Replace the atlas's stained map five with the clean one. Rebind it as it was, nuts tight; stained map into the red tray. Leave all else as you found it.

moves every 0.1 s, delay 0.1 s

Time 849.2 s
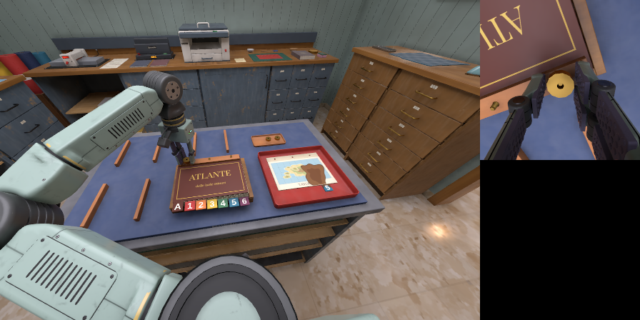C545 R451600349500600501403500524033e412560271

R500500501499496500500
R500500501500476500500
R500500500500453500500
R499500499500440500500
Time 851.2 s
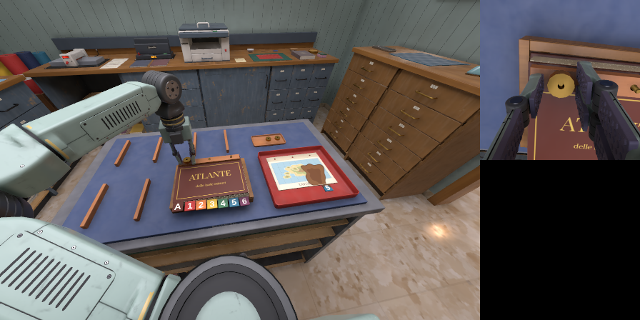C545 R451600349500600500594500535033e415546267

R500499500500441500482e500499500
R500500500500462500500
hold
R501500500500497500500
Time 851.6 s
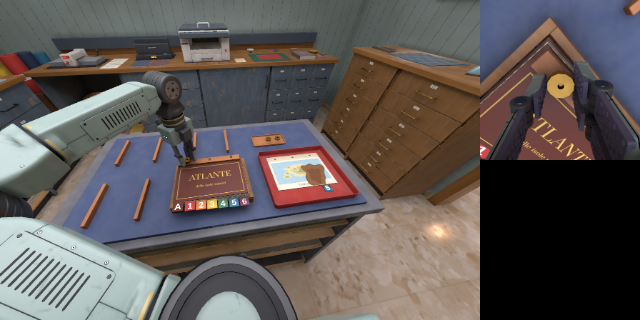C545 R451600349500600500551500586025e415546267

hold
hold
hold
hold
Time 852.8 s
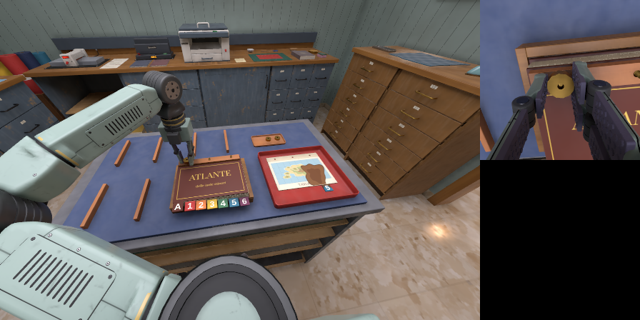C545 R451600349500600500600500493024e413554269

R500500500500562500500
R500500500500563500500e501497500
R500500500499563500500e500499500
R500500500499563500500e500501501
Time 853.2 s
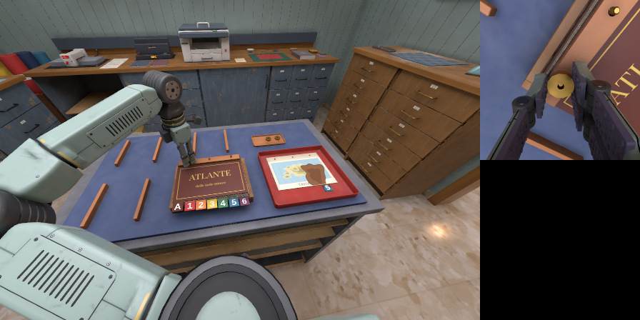C545 R451600349500600500559501419024e412556270

R499500501500563500500e501498500
R500500501500563500500
R500500501500563500500e500499500
R500500500500563500500e500498499
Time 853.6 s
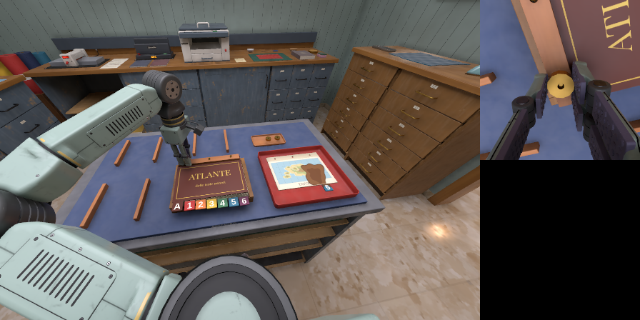C545 R451600350500600500475500403024e412556270

R500500500500563500500
R500500500500563500500e501498500
R501500500500563500500
R501500500500564500500e499507503
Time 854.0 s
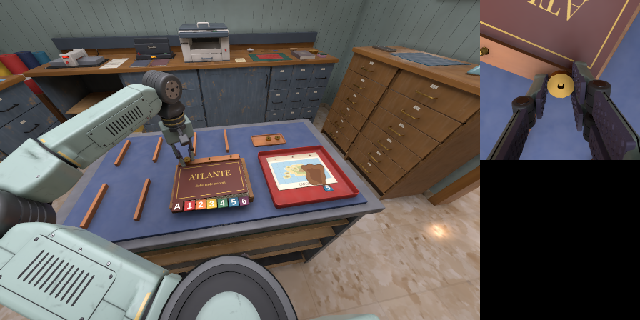C545 R451600350500600500410500457024e412556270

R501500500500560500500
R501500500500538500500
R500500500500517500500
hold
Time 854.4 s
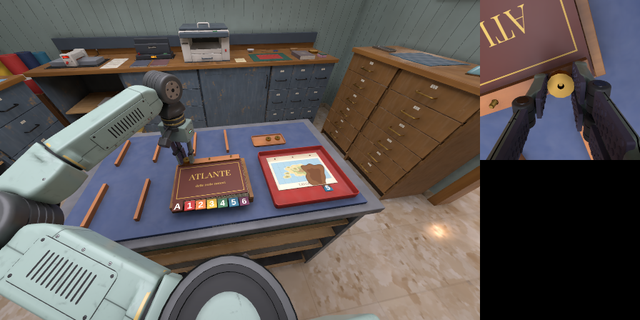C545 R451600350500600500402500522024e412560271

hold
R500500500500500500512
hold
hold
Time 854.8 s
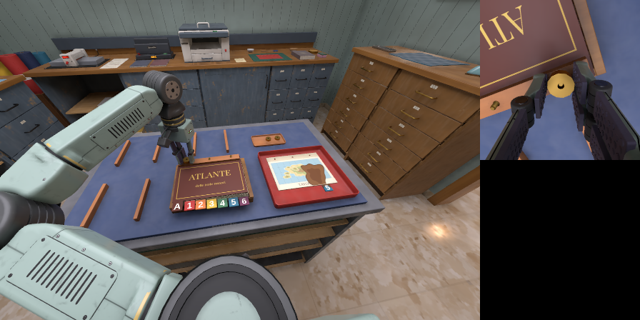C545 R451600350500600500403500523029e412560271

hold
R500499500
R500491500
R502483501500499500500
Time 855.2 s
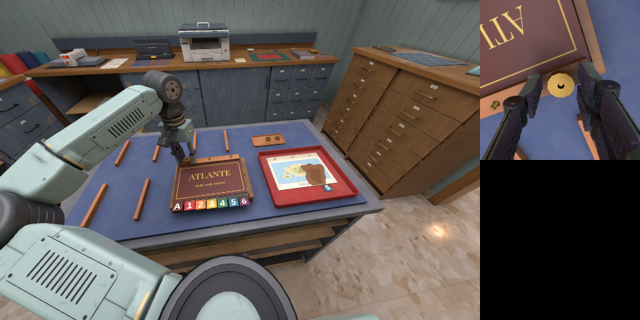C545 R451600350500600500403500523036e412560271

R511481507500494500500
R520485514500487500500
R531490521500480500500
R537495525500477500500
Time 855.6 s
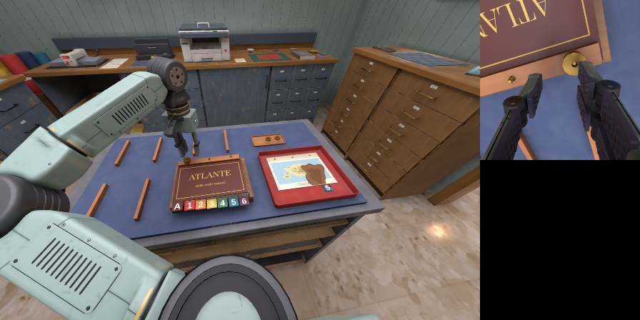C545 R457593353500600500401500511036e414555275

R542498528500475500500
R545499530500475500500
R546500530500475500500e529485536
R545500530500475500500
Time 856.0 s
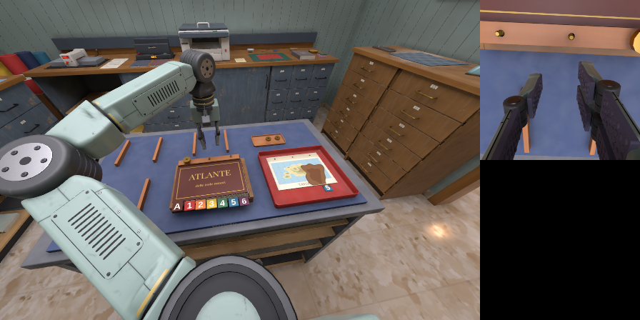C545 R474592365500600500403500477036e423550289

R545500530501475500500
R546500530501475500500
R545500530501475500500
R545500530501475500500
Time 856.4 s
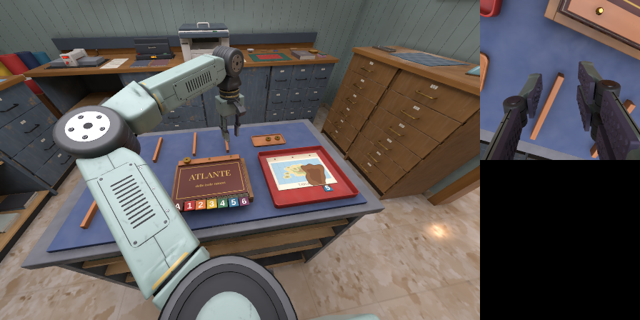C545 R493592377500600499417500444036e438546304

R545500530501475500500
R544500530501476500500
R545501530501475500500
R545503530501475500500
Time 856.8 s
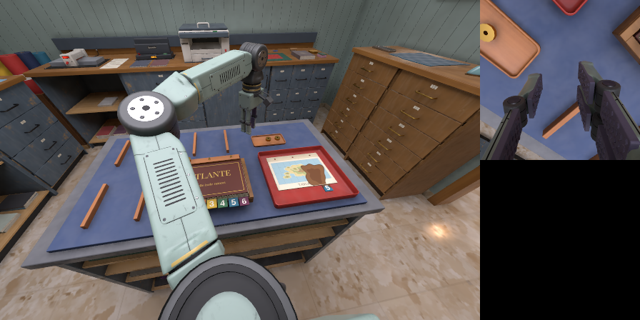C545 R512592389500600500442500419036e455545317

R542508528501475500500
R539515526501475500500
R530522521501475500500
R521527515501476500500
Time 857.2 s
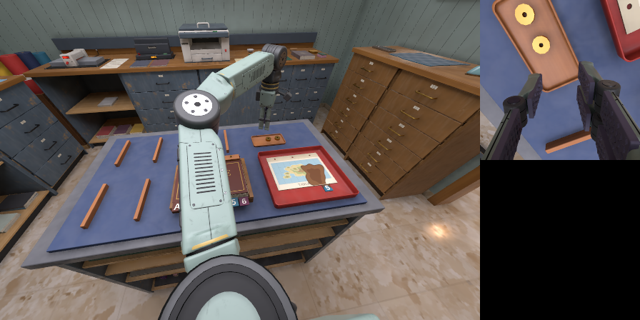C545 R529596400500600500473500404036e476548326

R512530510501475500500
R508531506500476500500
R504528503500482500500
R502524501500488500500
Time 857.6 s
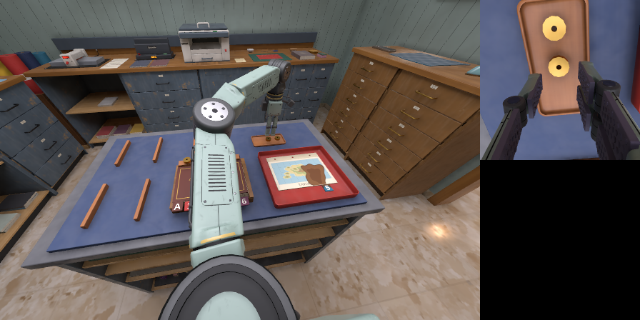C545 R534608404500600499507499400036e483553329

R500513500501494500500
hold
hold
hold
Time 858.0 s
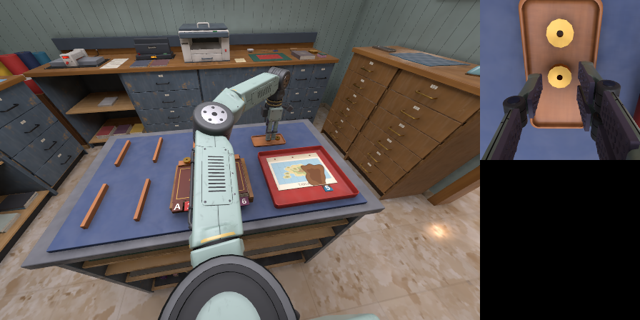C545 R534613404500600500515500401036e482556330

R500506500
R499512501
R499514501
R500511501
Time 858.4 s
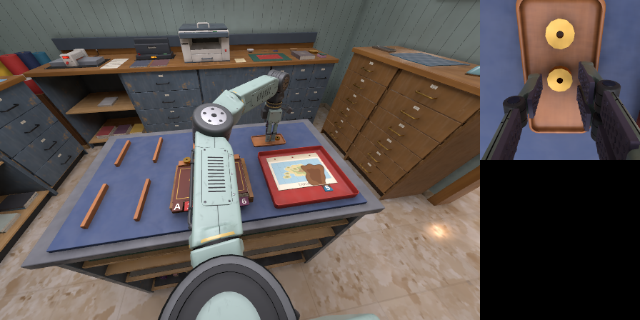C545 R534616404500600500515500401036e482557330

R500507499
R500503499
hold
R501500500500500500479
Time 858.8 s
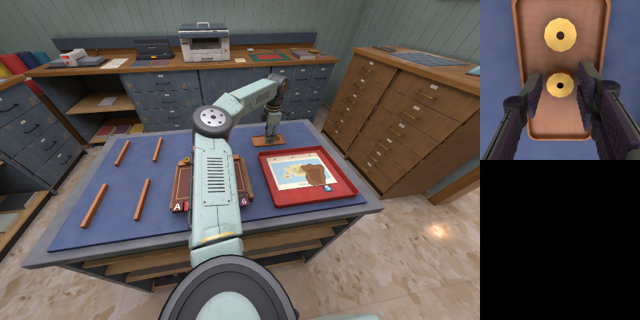C545 R534618404500600500515500401036e481558330

hold
R500500500
hold
hold
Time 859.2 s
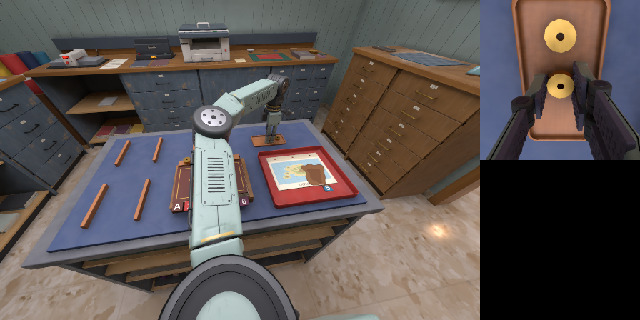C545 R534618404500600500515500401025e481558330

hold
hold
hold
hold
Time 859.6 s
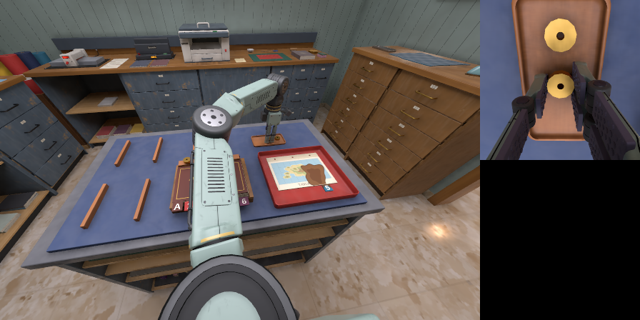C545 R534618404500600500515500401024e481558330

hold
R500490500
R500480500500498500500
R500471500500484500500
R499468500500467500500
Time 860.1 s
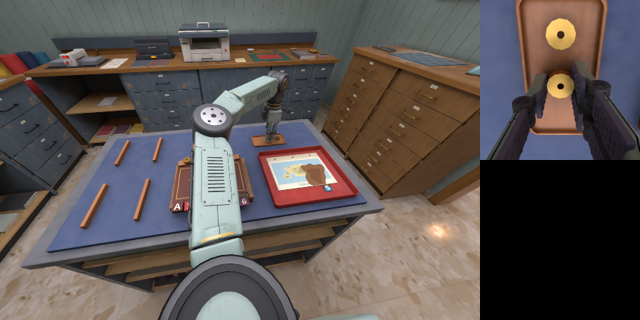C545 R534614404500600500516500401024e482557330

R498466498500455500500
R496466497500450500500
R494466495500448500500
R491467494499447500500
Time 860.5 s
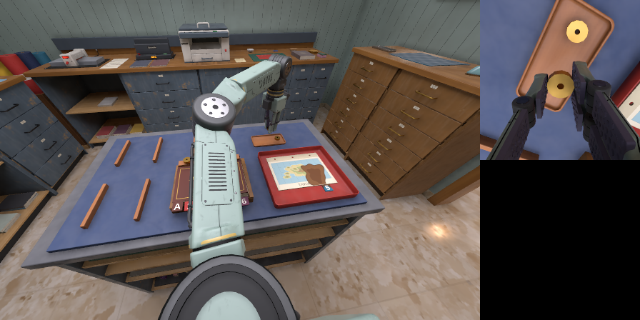C545 R533601403500600500566500425024e483550328

R484468487499447500500
R475470480499446501500e473479484
R467481472500447501500e455489483
R460491467500446500500e444499482
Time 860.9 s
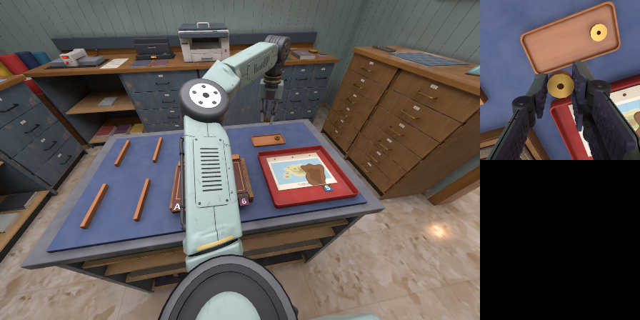C545 R527588398500600500599500490024e478541324

R457499465499446500500e441506479
R456500465499446500500e447501474
R458501465499447500500e451502471
R457500464499446500500e454499467
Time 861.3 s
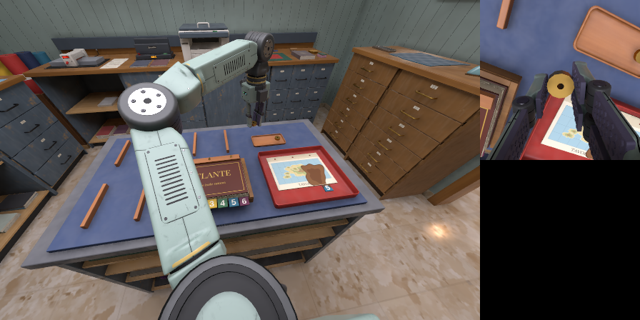C545 R511586385500600501579500561024e455540315

R457500464499447500500e457505468
R457500464499446500500e460500463
R458501465499447500500e465498460
R458500465499447500500e467501460
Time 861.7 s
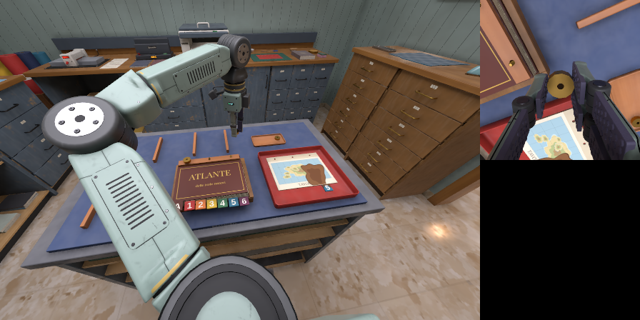C545 R493586370500600501516499599024e437541301

R460501467499452500500e471501460
R463502470499458500500e477496460
R471504477499473500500
R481506485
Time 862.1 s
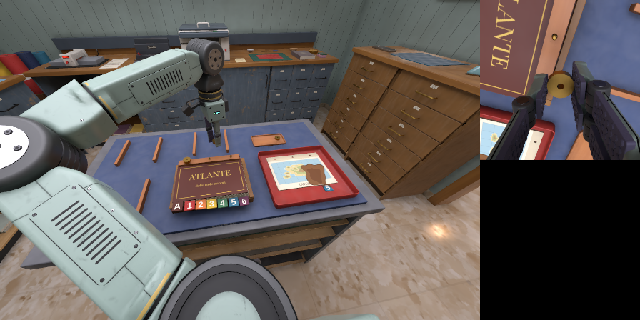C545 R477586357500600500450500587024e425539284

R492505493
R497502498500500500500
hold
hold
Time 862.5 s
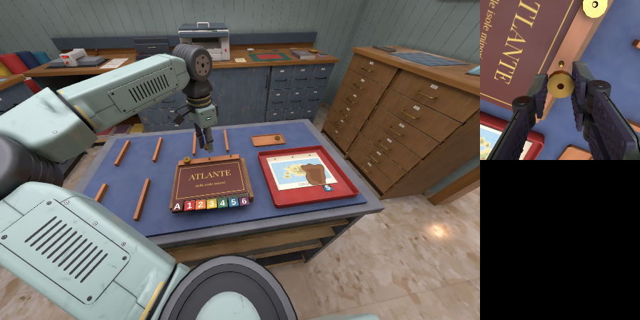C545 R472588352500600500442500582024e422540278

R500509500500499500500
R499517500500498500500
R499522500500498500500
R499520500500498500500
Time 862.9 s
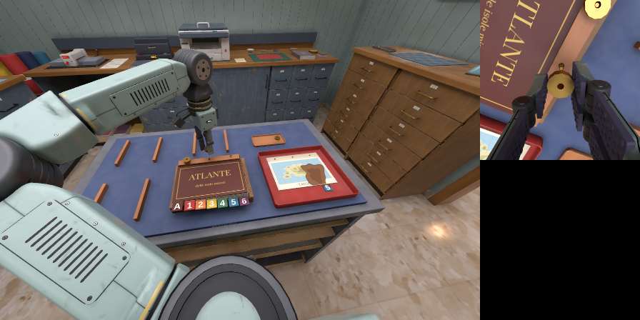C545 R471591353500600500441500581024e421541278

R500517500
R500512500
R500509500
R500507500
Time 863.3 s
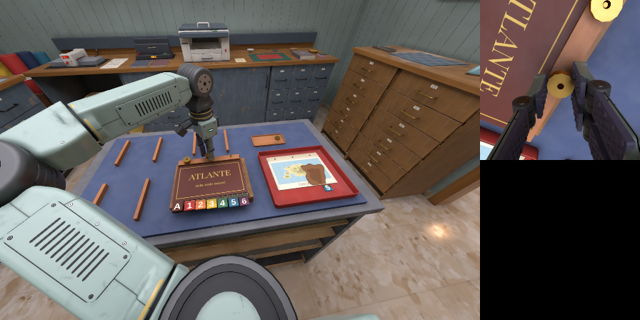C545 R471598353500600500440500580024e420543278

R500504500
hold
R500501500
hold
R500501500500504500500
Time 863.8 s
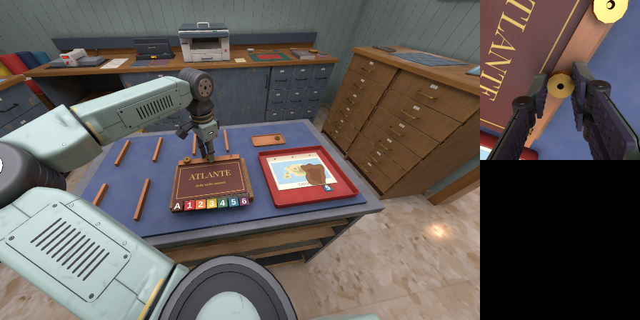C545 R471600353500600500440500580024e420544278

R500501500500524500500
R499501500500547500500
R499501500500561500500e493524506
R499501500500564500500
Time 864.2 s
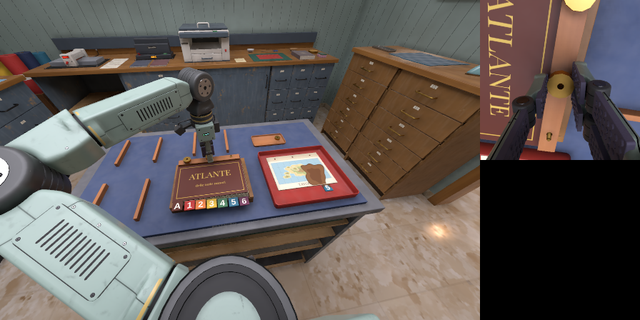C545 R471600353500600500478500598024e419547279

R500501500500564500500
R500501500500564500500
R500501500500564500500e499506502
R500501500499563500500
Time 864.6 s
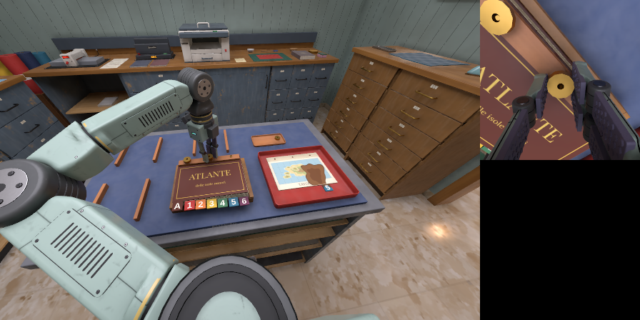C545 R471600353500600500562500578024e417555282

R500501501499565500500e501496500
R500501501499563500500
R500501500500564500500e500499499
R500501500500563499500e500499499
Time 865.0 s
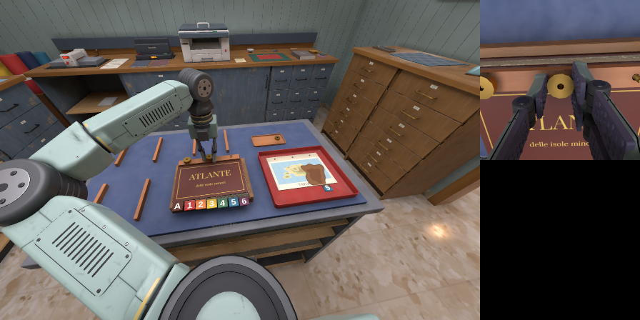C545 R471600353500600500600500499024e417556282

R500501500500563499500
R500501500500563500500e500498499
R500501500500563500500
R501501500500563500500e501497500
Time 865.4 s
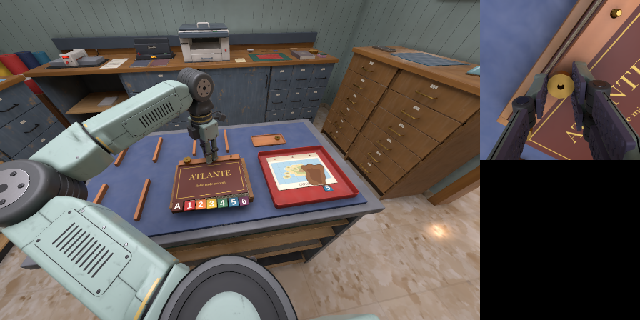C545 R471600353500600500562500422024e417556282

R501501500500563500500e500500500
R501501500500564500500e500500500
R500501500500564500500e500500500
R500501500500563500500
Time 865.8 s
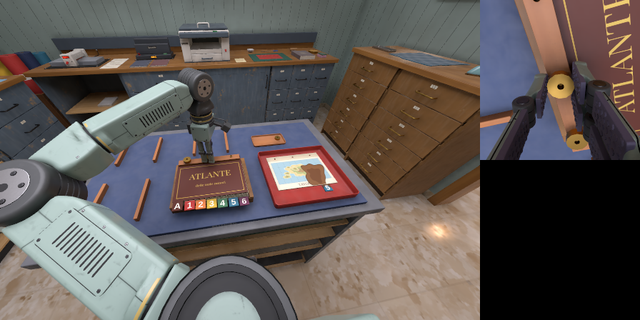C545 R471600353500600500478500402024e417556282

R500501500500564500500e500500500
R500501500500563500500e501498500
R500501500500564500500e501496499
R500501500500563500500e500500500
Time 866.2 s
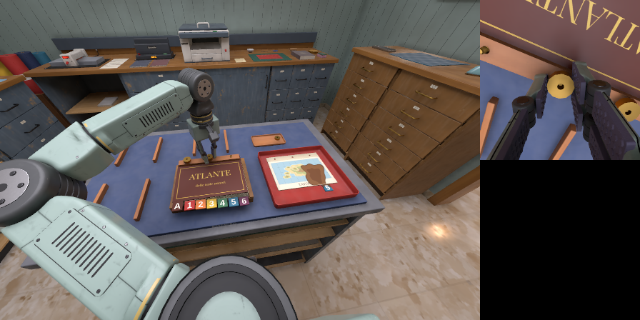C545 R471600353500600500410500457024e417556282

R500501500500563500500
R500501500500559500500
R500501500500539500500
hold
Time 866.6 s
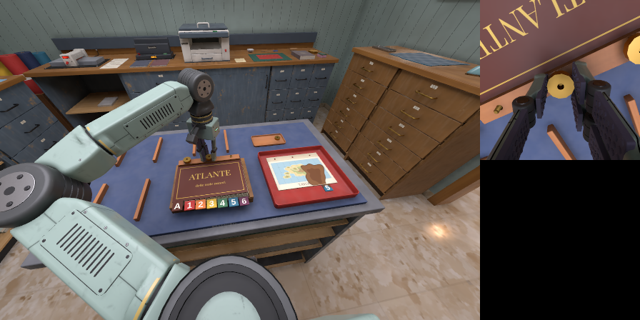C545 R471600353500600500408500538024e417558283

R500501500500503500500
hold
hold
R500501500500499500510
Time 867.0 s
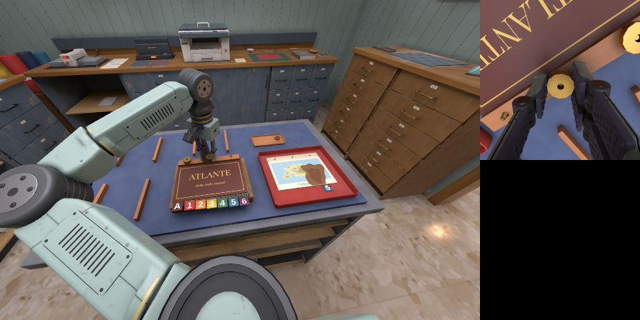C545 R471600353500600500410500544024e417560283

R500501500500499500509
hold
hold
R500499500500496500500
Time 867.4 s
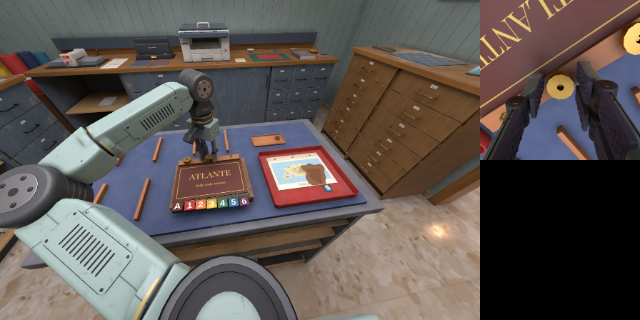C545 R471600353500600500410500543033e417560283

R500499500500475500500e501489496
R500500500500452500500
R500500500500439500500
R500500501500437500500
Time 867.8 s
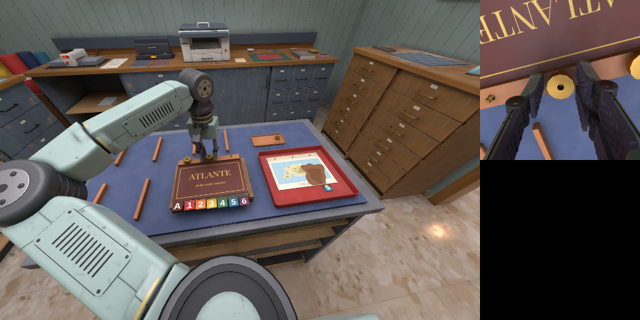C545 R471600353500600500400500500033e417556282

R500500501500437500500
R500499500500436500500
R499499500500437500500
R499500500500437500500e502492497
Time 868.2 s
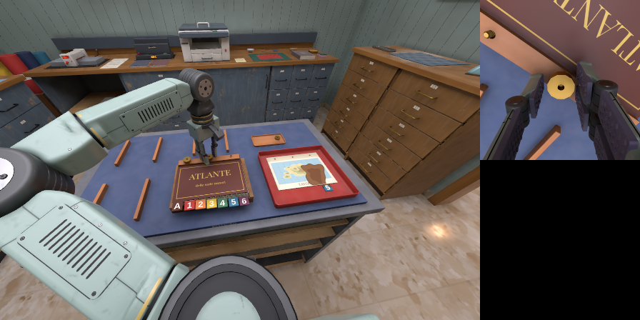C545 R471600353500600500436500423033e419548280

R500500500500435500500e500500500
R500500500500435500500e499503501
R500500500500436500500e500500500
R500500500500436500500e500500500
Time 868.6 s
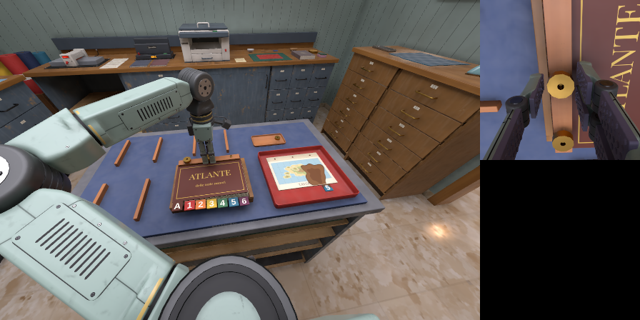C545 R471600353500600500521500402033e419546279

R500500500500436500500e500500500
R499500500500436500500e500500500
R499500500500436501500e500500500
R500500500500436501500e500500500
